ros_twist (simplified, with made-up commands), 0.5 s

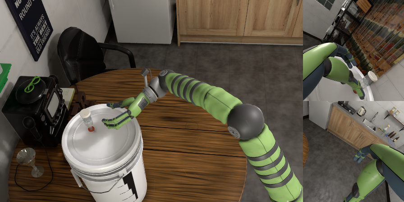R 518 63 596, 0 0 -100, 100 0 0, 118, tips 15 -28 141, 23 110 144, 6 110 144. L 313 903 558, -10 94 -33, 99 8 -7, 69, tips 15 1 145, 23 -83 144, 7 -82 144. Camera -403 546 1526, 62 16 -77, 15 -98 -9

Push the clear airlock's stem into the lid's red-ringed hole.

right_twist: {linear: {x: 0.000, y: 0.000, z: 0.000}, angular: {x: 0.00, y: 0.00, z: 0.00}}
right_gripper: {position: 0.118}
right_thumb: {thumb_x: 0.000, thumb_y: 0.000, thumb_z: 0.000}
right_index: {index_x: 0.000, index_y: 0.000, index_z: 0.000}
right_middle: {middle_x: 0.000, middle_y: 0.000, middle_z: 0.000}
left_twist: {linear: {x: 0.006, y: -0.048, z: 0.042}, angular: {x: 0.00, y: 0.00, z: 0.00}}
left_gripper: {position: 0.069}
left_thumb: {thumb_x: 0.000, thumb_y: 0.000, thumb_z: 0.000}
left_index: {index_x: 0.000, index_y: 0.000, index_z: 0.000}
left_middle: {middle_x: 0.000, middle_y: 0.000, middle_z: 0.000}
